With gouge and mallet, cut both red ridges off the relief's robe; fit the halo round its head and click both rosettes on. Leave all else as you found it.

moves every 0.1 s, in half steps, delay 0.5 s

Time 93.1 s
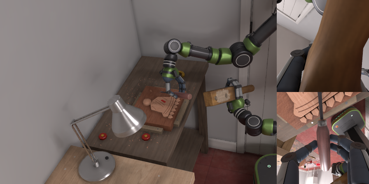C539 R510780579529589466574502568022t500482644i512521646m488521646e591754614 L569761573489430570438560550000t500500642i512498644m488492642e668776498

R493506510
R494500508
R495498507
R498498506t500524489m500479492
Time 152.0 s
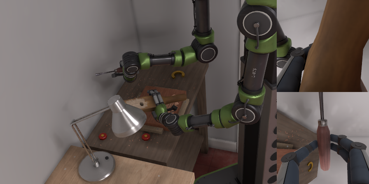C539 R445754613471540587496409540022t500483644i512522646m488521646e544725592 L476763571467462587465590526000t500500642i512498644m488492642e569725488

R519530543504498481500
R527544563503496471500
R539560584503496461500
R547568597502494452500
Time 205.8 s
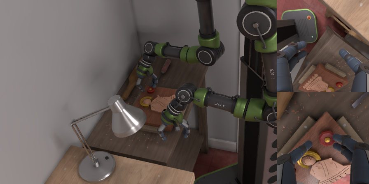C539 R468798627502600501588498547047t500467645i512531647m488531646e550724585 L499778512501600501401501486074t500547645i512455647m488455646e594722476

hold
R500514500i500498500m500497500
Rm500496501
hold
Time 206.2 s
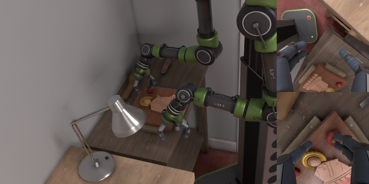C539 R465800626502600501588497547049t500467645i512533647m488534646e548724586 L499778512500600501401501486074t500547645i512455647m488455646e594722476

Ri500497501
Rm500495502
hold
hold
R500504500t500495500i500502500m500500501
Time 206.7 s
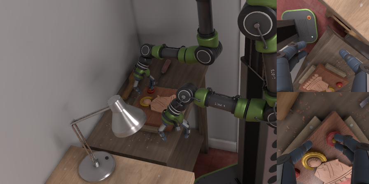C539 R465800626503600502588496547049t500467645i512533646m488534646e548724586 L500778512500600501401501486074t500547645i512455647m488455646e594722476

R500490500t500486500i500513500m500510501
R507468500t500478501i500524500m500522501
R519442504t500478500i500525499m500530499
R541420504498500503500i500515499m500518499
R561412506498500503500m500507498
R582412509498500503500m500499499
R592416511498498503500
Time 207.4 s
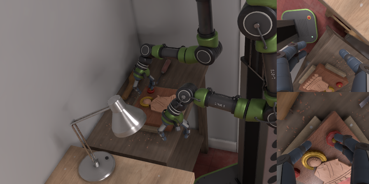C539 R465800626503600502588496547055t500463645i512535647m488535647e548724586 L499778512500600501401501486074t500547645i512455647m488455646e594722476

R594424509498498503500
R586434507
R568448504499500502500
R548462502
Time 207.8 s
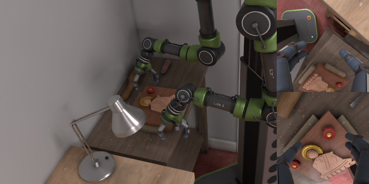C539 R471788627501600500588499547100t500441645i512558646m488559647e554723581 L499778512501600501401501486074t500547645i512455647m488455646e594722476

R529478501
hold
hold
hold
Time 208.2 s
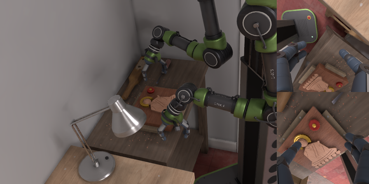C539 R485777629499600499588501548100t500441645i512558646m488558646e557721572 L499778512501600501401501486074t500547645i512455647m488455646e594722476

hold
hold
hold
hold
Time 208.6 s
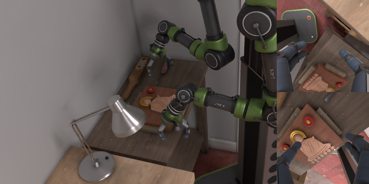C539 R489773629498600499588502547100t500441645i512558646m488558646e558721569 L499778512501600501401501486074t500547645i512455647m488455646e594722476

hold
hold
hold
hold
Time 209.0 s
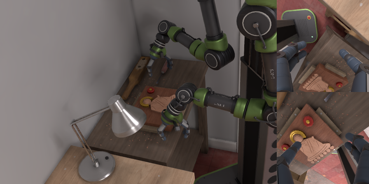C539 R489773629499600499588502547100t500441645i512558646m488558646e558721569 L499778512501600501401501486074t500547645i512455647m488455646e594722476

hold
hold
hold
hold
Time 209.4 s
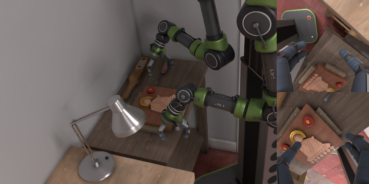C539 R489773629499600499588502547100t500441645i512558646m488558646e558721569 L499778512501600501401501486074t500547645i512455647m488455646e594722476

done
